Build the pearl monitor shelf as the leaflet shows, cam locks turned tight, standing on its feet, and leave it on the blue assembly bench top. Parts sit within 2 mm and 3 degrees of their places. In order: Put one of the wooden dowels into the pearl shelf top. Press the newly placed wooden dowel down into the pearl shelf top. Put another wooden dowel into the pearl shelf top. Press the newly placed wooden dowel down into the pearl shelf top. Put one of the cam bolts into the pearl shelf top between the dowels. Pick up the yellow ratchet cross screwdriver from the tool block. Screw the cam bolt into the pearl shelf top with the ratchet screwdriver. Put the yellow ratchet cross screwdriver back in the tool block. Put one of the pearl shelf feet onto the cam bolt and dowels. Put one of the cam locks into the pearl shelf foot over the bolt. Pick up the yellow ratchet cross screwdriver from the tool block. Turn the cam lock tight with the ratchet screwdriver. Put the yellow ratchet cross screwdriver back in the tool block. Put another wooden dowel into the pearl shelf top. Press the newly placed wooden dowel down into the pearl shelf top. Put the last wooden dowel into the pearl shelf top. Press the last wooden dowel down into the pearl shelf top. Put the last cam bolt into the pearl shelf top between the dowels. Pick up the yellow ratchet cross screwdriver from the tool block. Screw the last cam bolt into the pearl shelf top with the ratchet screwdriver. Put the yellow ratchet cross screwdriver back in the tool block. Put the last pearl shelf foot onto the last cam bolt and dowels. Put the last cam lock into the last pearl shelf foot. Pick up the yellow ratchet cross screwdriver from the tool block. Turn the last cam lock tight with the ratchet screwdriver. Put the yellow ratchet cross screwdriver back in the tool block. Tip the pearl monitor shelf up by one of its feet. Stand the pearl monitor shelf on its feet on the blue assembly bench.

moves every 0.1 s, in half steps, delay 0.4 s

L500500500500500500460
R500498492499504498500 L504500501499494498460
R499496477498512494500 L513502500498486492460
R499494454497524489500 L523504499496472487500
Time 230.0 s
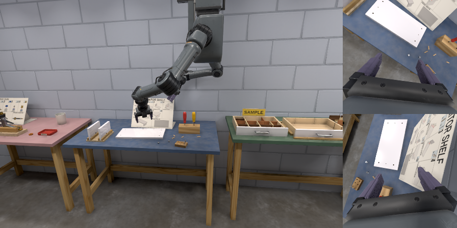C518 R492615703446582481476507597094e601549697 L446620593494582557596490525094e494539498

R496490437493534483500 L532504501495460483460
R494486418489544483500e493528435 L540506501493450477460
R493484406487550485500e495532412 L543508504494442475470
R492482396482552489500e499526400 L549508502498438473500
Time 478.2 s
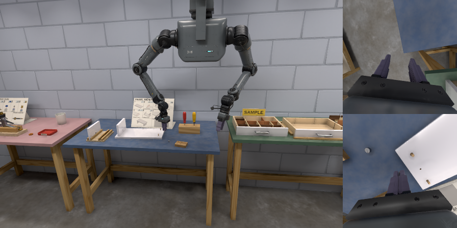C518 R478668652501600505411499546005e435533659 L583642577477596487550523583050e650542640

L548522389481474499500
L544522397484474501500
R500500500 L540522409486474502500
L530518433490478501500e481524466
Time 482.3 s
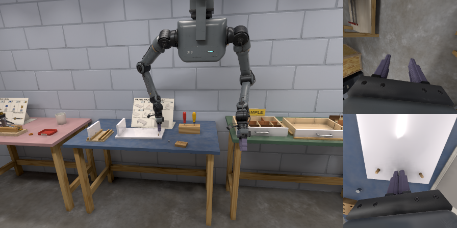C518 R468674662500600500482500598005e442532669 L605652523493586450509550586050e639558621

R502478499
R502456501502500499526
R516434504508502498500
R540418507517504495500
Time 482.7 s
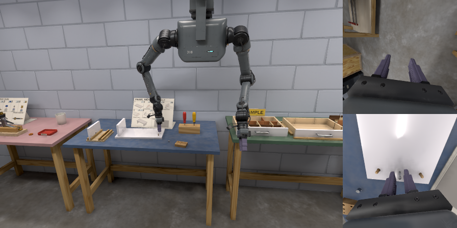C518 R468674662500600500482500598024e442532669 L605652523493586450509550586050e639558621

R566414510523508493500
R585418512523510493500
R598426513521510494500
R603432511518508497500
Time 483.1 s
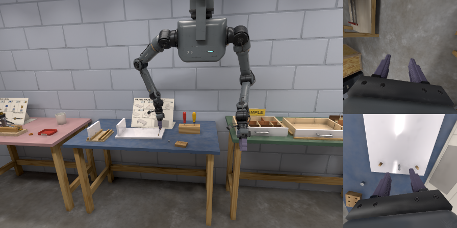C518 R471662663502600504483496598050e437526670 L605652523493586450509550586050e639558621

R607438510512508498500e521512515
R609442509506510500500e527520515
R611450507502510501500
R612460506499508502500
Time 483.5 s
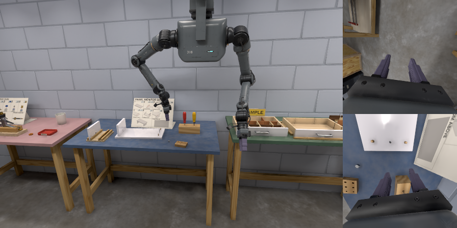C518 R489645665507598520489481598050e432519670 L605652523493586450509550586050e639558621

R610470505493508504500
R604478504489508505500
R599488504484510509500
R599498502476510511500
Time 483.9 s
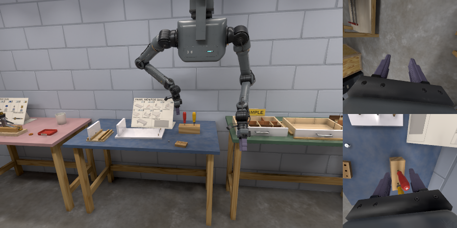C518 R513633667508597524496477597050e439523674 L605652522493586450509550586050e639558621

R581506499476508511500
R553508497478506509500e585504525
R526506496485504507500e550492521
R509502502
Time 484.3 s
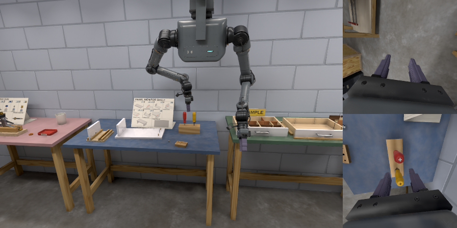C518 R537628667505599514504486599050e460535679 L605652522493586450509550586050e639558621

hold
hold
R498520499501502498500
R497544497503502497500
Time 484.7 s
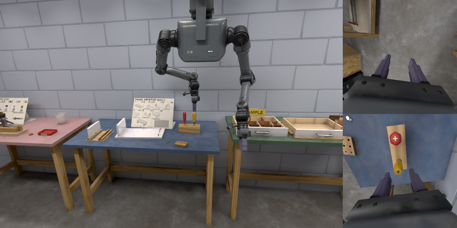C518 R547630667500600500509500600050e478538684 L606652523493586450510550586050e639558621

R497566497
R499578498501502498500
R500574500
R498564501
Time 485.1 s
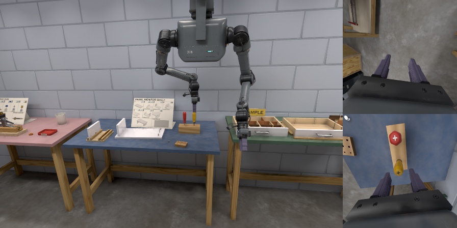C518 R546633667500600501509499600050e478538684 L606652523493586450509550586050e639558621

R501548502
R502530501
R501514502
hold
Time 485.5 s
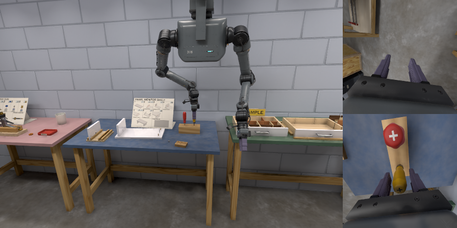C518 R546649666501600502510498599050e479542680 L605652522493586450509550586050e639558621

hold
R500500500500500500460
R500500500500500500460
R500500500500500500460
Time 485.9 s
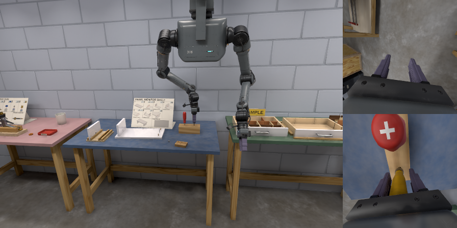C518 R546655667501600502510498599050e482544678 L606652523493586450509550586050e639558621

hold
hold
R500500500500500500461
hold
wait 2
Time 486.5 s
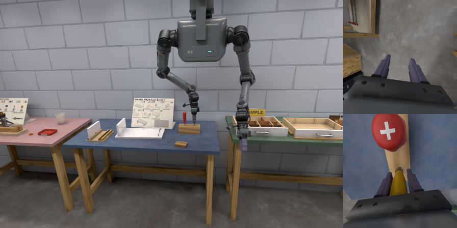C518 R546655667501600502510498599032e482545678 L605652523493586450509550586050e639558621

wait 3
R500480500
R499456498
R498436499
R499422498
R499412498
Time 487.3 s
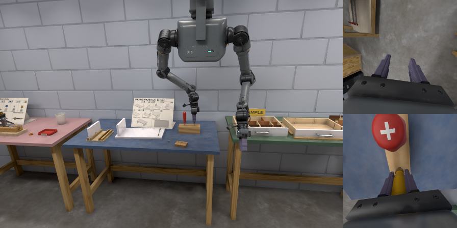C518 R546654666501600502510498599027e482545678 L606652522493586450510550586050e639558621

R499408498
R500398500501500502500
R500396500500496500500e510454539
R495424491493476498500e497462530
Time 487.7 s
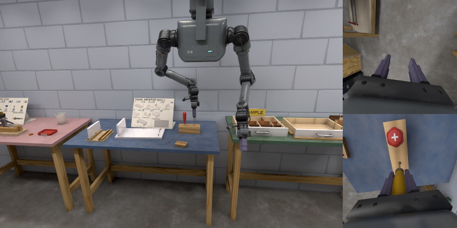C518 R546639666502600502510498599027e478541681 L605652523493586450509550586050e639558621

R489460478484454494500
R487494470481442493500
R484514474481438493500 L500500500
R479522479482436495500
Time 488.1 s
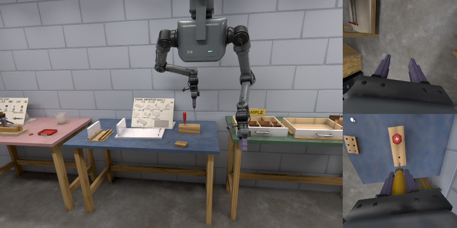C518 R546617666503600502507497600027e477533687 L606652523493586450510550586050e639558621

R473522485482434497500
R465524488483434499500
R457524490485434500500
R450524494488434502500
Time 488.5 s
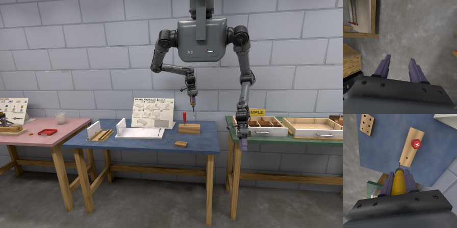C518 R543617660509599491463512592027e468533685 L606652523493586450510550586050e639558621

R443524498489434503500
R433524499490434507500
R423524500490434509500
R413524503493434511500e431476445
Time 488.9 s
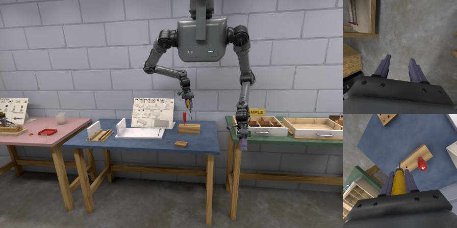C518 R534622658515598485423521560027e454534677 L606652523493586450510550586050e639558622

R404526506495434512500e434474440
R393528507498436515500
R387528507501438516500
R386526509503440516500
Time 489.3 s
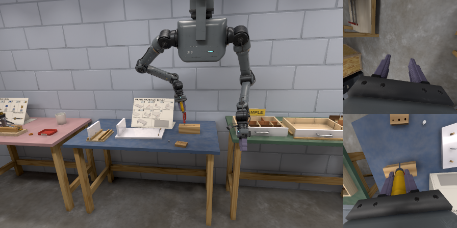C518 R519628658517598486403519512027e439531668 L606652523493586450510550586050e639558622

R384524510503444516500
R390522510505452515500
R402520508506460513500
R427516507505470511500
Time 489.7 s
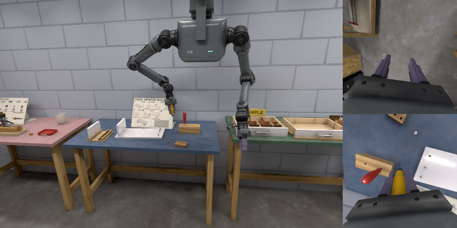C518 R495634659511599492407508464027e426523656 L606652523493586450509550586050e639558621

R452510506504482507500
R478504502503492503500
R494500500
hold
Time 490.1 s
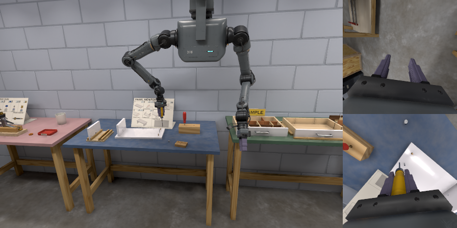C518 R472639662502600498425500434027e418515650 L605652523493586450509550586050e639558621

hold
R498508501
R498518501
R500518500
R500514500
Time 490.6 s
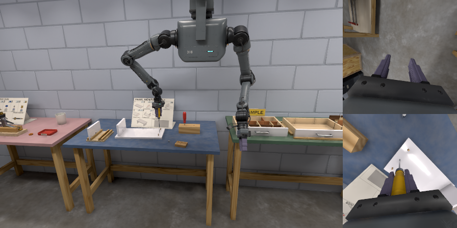C518 R468639662500600500429500430027e417513649 L606652523493586450510550586050e639558621

R498512501
R500512500
hold
hold
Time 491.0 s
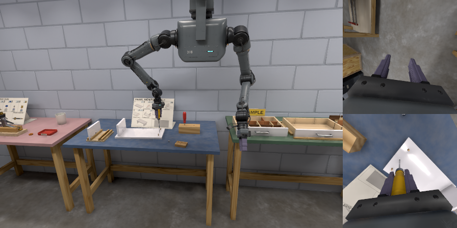C518 R468642662500600500429500430027e418515649 L606652523493586450510550586050e639558621

hold
hold
R499508498500520500500
R499508498500558500500
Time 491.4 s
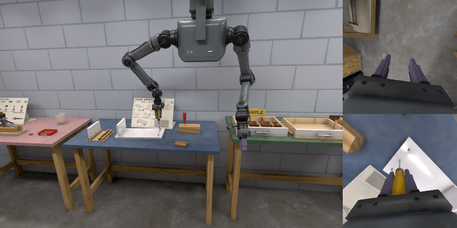C518 R467644663500600500429500430027e419516649 L605653523493586450509550586050e639558621

R499510498500582500500
R501510498501590502500
R502510499501594502500
R500510500500594500500
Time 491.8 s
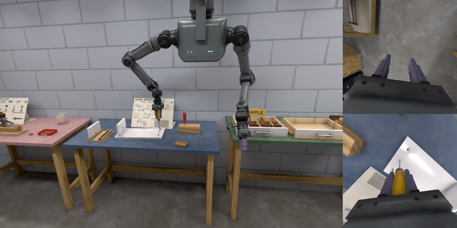C518 R467644663500600500421500439027e419516649 L605653523493586450509550586050e639558621

R498510501500594500500
R500510500501594502500
R502510499501594502500
R502510499501594502500
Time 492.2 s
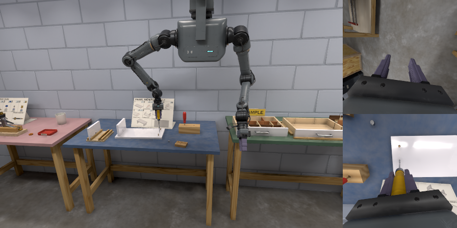C518 R467644663500600500400500503027e419515651 L605653523493586450509550586050e639558621

R502510499501592502500
R498510499502592499500
R498510499502594499500
R500510500502594501500
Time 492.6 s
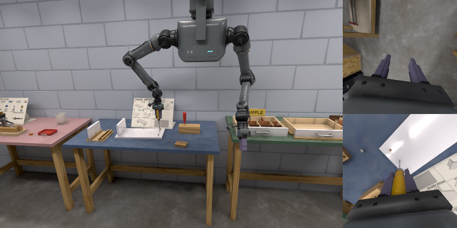C518 R468644663500600500426500567027e420515653 L605653523493586450509550586050e639558621

R502510501501594502500
R502510501501594502500
R500510500502594501500
R500510500502594499500
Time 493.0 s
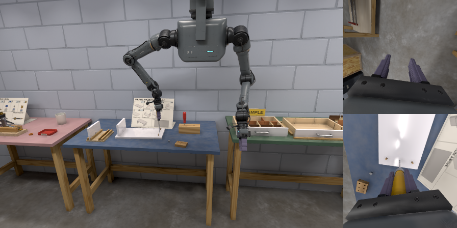C518 R468644663501600500486500599027e420514655 L605652523493586450509550586050e639558621

R500510500502594499500
R500510500502592499500
R500510500502592499500
R500510500502594499500
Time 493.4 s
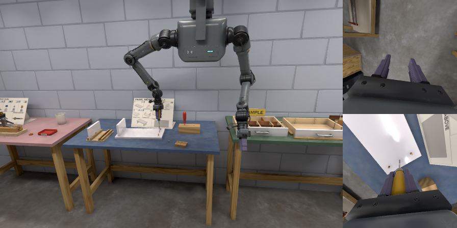C518 R468644662500600500554500584027e421513658 L605652523493586450509550586050e639558621

R502510499502594501500
R502512499502594501500
R501510502500594500500
R501510502500594500500
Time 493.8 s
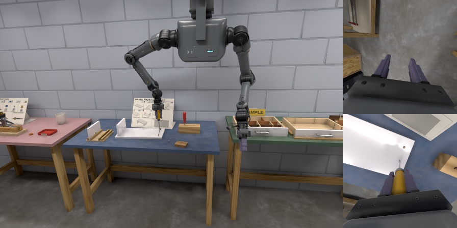C518 R468644662501600499595499530027e422512660 L605652523493586450509550586050e639558621

R502510499502594499500
R502512499502586499500
R502510501500524500500
R502510501500450500500
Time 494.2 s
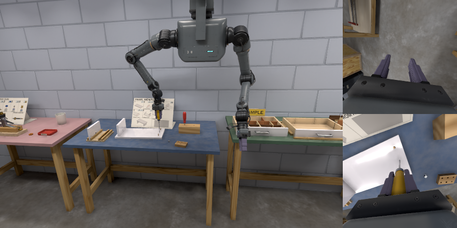C518 R468644662500600499592500461027e423512663 L605652523493586450509550586050e639558621

R502510499502416499500
R502512501502408499500
R502510501502408499500
R502510501502408499500
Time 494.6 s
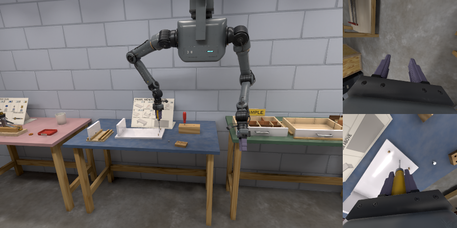C518 R468644662499600499575500433027e425511666 L605652523493586450509550586050e639558621

R501510502502408499500
R501512502502408499500
R501512502502406499500
R499510502502406499500
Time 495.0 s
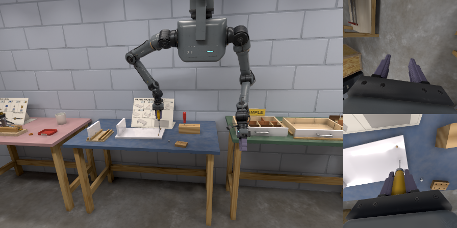C518 R468644662500600499600500496027e424512663 L605652523493586450509550586050e639558621

R499510502502408499500
R501510502502408501500
R501512502502406501500
R501512502502406501500
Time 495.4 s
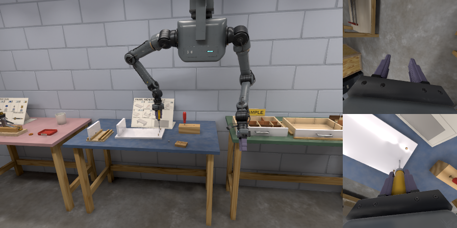C518 R468644662500600499579500562027e422513660 L605652523493586450509550586050e639558621

R497510503500408500500
R497510503500408500500
R498510501502406501500
R498512499502406501500
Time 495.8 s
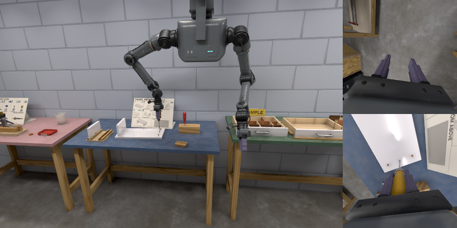C518 R468644662500600500520500598027e421513658 L605652523493586450509550586050e639558621

R498512501501408502500
R498510501501408502500
R498510501501406502500
R498510501501406502500
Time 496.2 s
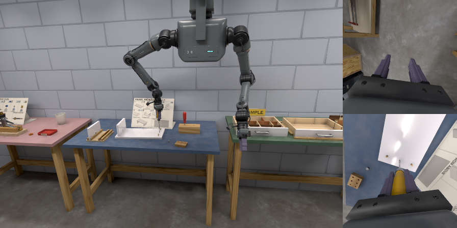C518 R468644663501600500452500588027e420514656 L605652523493586450509550586050e639558621

R498510501501408502500
R499512496502408501500
R499510496502408501500
R498510499500406500500
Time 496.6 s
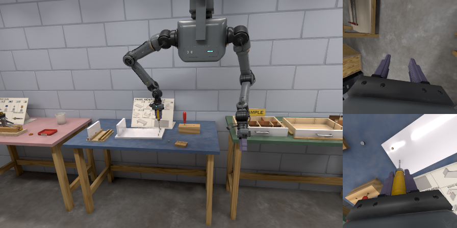C518 R468644663500600500407500536027e420515654 L605652523493586450509550586050e639558621

R499512498500408500500
R499512498500422500500
R499512498500458500500
hold
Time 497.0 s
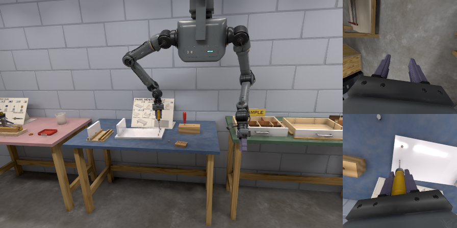C518 R468644663500600500405500468027e419516652 L605652523493586450509550586050e639558621

R501510498501498502500
hold
hold
hold
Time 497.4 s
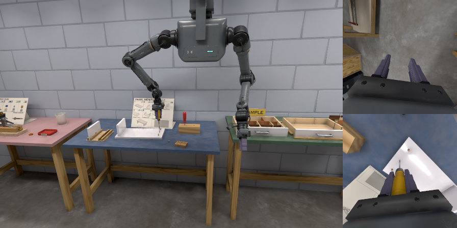C518 R467644663500600500428500430027e419516651 L605652523493586450509550586050e639558621

R499510498500514500500
R499512498500550500500
R498512499500580500500
R499510498501590502500
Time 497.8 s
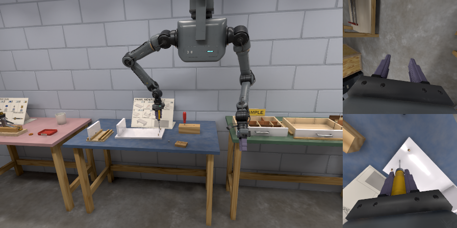C518 R468644663500600500429500430027e419516651 L605652523493586450509550586050e639558621

R500510500501592502500
R500510500501594502500
R500510500501594502500
R500510500501594502500
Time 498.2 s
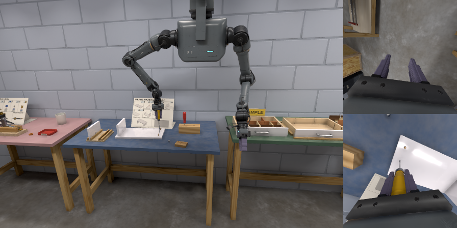C518 R467644663500600500406500465027e419516651 L605652523493586450509550586050e639558621

R500512500501594502500
R499510502500594500500
R498510499502594499500
R500510500502594501500
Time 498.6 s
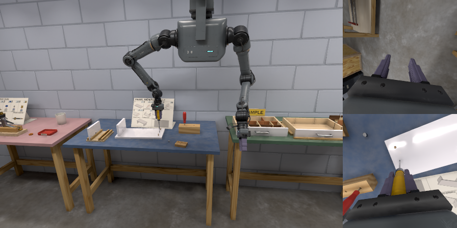C518 R468644663500600500406500533027e420515654 L605652523493586450509550586050e639558621

R500510500502594501500
R501510502501594502500
R499510502500594500500
R498512501502594499500
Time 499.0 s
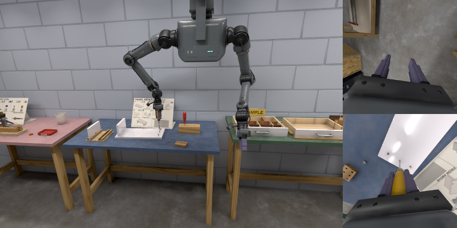C518 R468645662501600500450500587027e420514656 L605652523493586450509550586050e639558621

R502510499502594501500
R502510499502592501500
R500512500502594499500
R500512500502594499500
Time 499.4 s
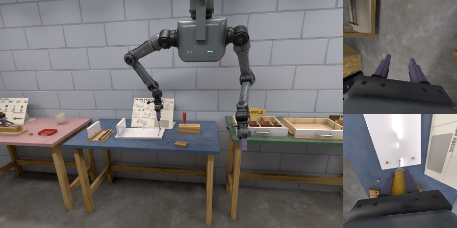C518 R468645663501600499518501598027e421513658 L605652523493586450509550586050e639558621

R500510500502594499500
R501510502500594500500
R501510502500594500500
R500512500502594499500
